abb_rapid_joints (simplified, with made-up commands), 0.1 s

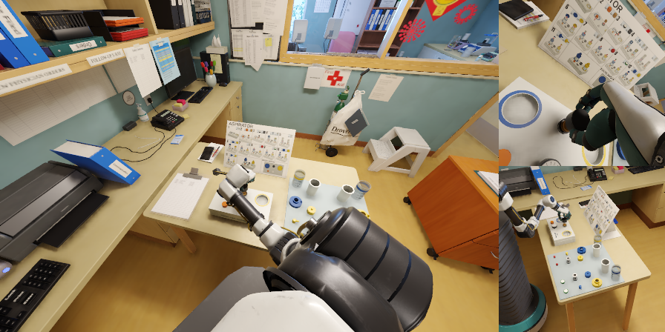R joints 8 12 93 -19 -81 57, 454 -393 896, 0 0 -100, 54 -84 0, 34, tips 15 20 124, 23 70 126, 6 70 125, -10 43 55, -22 42 50. Torso joints 457. Base. Head -43 45. Camera 53 -62 1561, 52 -48 -71, -68 -73 0
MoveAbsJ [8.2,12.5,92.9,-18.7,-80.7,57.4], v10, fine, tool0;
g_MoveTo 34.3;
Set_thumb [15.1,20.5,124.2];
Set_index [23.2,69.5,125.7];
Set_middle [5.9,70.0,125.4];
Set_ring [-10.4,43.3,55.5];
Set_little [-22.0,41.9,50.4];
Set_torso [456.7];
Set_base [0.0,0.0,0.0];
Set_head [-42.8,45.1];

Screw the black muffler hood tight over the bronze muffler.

MoveAbsJ [8.2,12.2,93.0,-19.0,-80.8,57.3], v30, fine, tool0;
g_MoveTo 19.3;
Set_thumb [15.9,35.4,121.2];
Set_index [22.3,62.2,124.2];
Set_middle [6.1,62.5,122.8];
Set_ring [-10.7,42.9,55.6];
Set_little [-21.6,41.8,50.3];
